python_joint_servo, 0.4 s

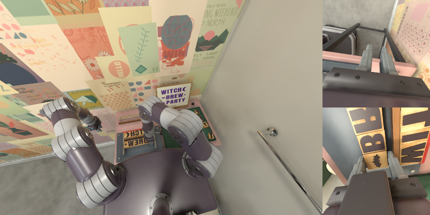R joints -37 44 48 84 0 4 -53, 320 9 33, 0 0 -100, 100 0 0, 54. L joints 27 64 10 79 0 27 -118, 471 401 83, 0 0 -100, 100 0 0, 22. Torso joints 877. Base. Head -12 54. Camera 14 -11 893, 57 -12 -81, -20 -98 0
right.servo_j([-0.650, 0.771, 0.834, 1.458, -0.002, 0.075, -0.920])
right.gripper.move(0.054)
left.servo_j([0.477, 1.113, 0.170, 1.380, 0.007, 0.479, -2.056])
left.gripper.move(0.022)
torso.move(0.877)
base.move(0.000, 0.000, 0.000)
head.move(-0.202, 0.950)

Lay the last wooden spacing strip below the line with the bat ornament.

right.servo_j([-0.590, 0.649, 0.846, 1.563, -0.010, 0.080, -0.980])
right.gripper.move(0.064)
left.servo_j([0.271, 1.117, 0.190, 1.379, 0.005, 0.455, -1.850])
left.gripper.move(0.028)
